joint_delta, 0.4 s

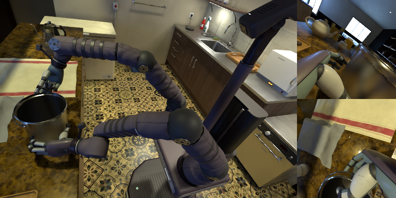R joints -26 42 -54 59 41 65 79, 760 -253 1169, 46 77 -44, 17 -56 -81, 27, tips 15 12 139, 15 73 141, 6 35 80, -9 32 70, -22 32 63. L joints -27 41 -1 106 10 -35 54, 711 -105 1068, 41 -86 -31, -90 -44 0, 114, tips 15 31 134, 21 -105 141, 4 -112 139, -13 -103 136, -28 -105 120. Torso joints 535. Camera 525 395 1690, -33 -70 -64, -94 28 18

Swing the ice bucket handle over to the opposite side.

R498498502519504487492503t500498500i500501499m500500500r500500500l500500500 Lt500499500i500501500m500500500r500500500l500500500
